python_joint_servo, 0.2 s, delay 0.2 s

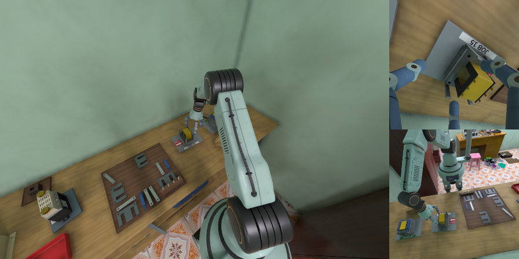R joints 24 49 79 14 52 -121, 550 -198 111, 2 18 -98, 3 98 18, 91, tips 0 -55 147, 46 26 147, -46 27 147. Torso joints 316. Base. Camera 34 163 768, 55 -39 -73, -58 -82 0
arm.servo_j([0.411, 0.851, 1.375, 0.252, 0.915, -2.110])
arm.gripper.move(0.091)
arm.move_thumb(0.000, -0.055, 0.147)
arm.move_index(0.046, 0.026, 0.147)
arm.move_middle(-0.046, 0.027, 0.147)
torso.move(0.316)
base.move(0.000, 0.000, 0.000)

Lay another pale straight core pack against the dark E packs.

arm.servo_j([0.237, 0.648, 1.663, 0.239, 0.771, -2.275])
arm.gripper.move(0.110)
arm.move_thumb(0.000, -0.063, 0.147)
arm.move_index(0.054, 0.032, 0.147)
arm.move_middle(-0.055, 0.032, 0.147)
